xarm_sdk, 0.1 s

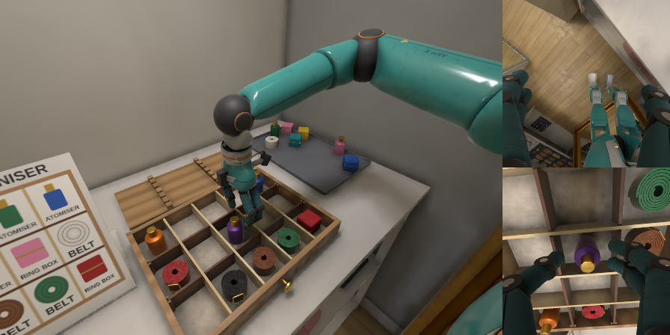R 435 -335 932, 0 1 -100, -75 66 1, 51, tips 0 -35 145, 12 33 147, -12 33 147. L 466 201 1062, 1 0 -100, 0 -100 0, 126, tips 0 75 145, 12 -74 147, -12 -74 147. Base. Camera 339 27 1323, 15 -80 -58, -98 -17 -2
right.set_servo_cartesian([435.3, -335.0, 932.3, 179.4, 0.4, -131.4])
right.set_gripper_position(341)
right.move_thumb(0.0, -34.6, 145.4)
right.move_index(11.5, 33.2, 146.7)
right.move_middle(-11.5, 33.1, 146.6)
left.set_servo_cartesian([465.5, 201.2, 1062.0, 179.9, -0.5, 0.1])
left.set_gripper_position(850)
left.move_thumb(0.0, 75.1, 145.4)
left.move_index(11.5, -74.1, 146.5)
left.move_middle(-11.5, -74.1, 146.5)
base.move(0.0, 0.0, 0.0)

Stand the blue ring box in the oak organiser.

right.set_servo_cartesian([403.1, -370.1, 938.8, 179.1, 0.4, -136.4])
right.set_gripper_position(370)
right.move_thumb(0.0, -37.0, 145.4)
right.move_index(11.5, 35.4, 146.7)
right.move_middle(-11.5, 35.6, 146.6)
left.set_servo_cartesian([465.3, 200.7, 1062.1, 179.9, -0.5, 0.1])
base.move(-0.1, 0.0, 0.0)
